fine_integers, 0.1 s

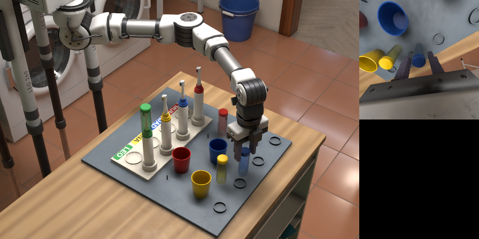R 874 5 97, 0 0 -100, 36 93 0, 44. Base. Camera 1347 -955 1151, -45 61 -66, 81 59 -1
87434,451,9656,5665,30856,-16,4374,0,0,0

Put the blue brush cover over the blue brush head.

87430,358,9654,5679,30856,-41,2574,-12,16,1
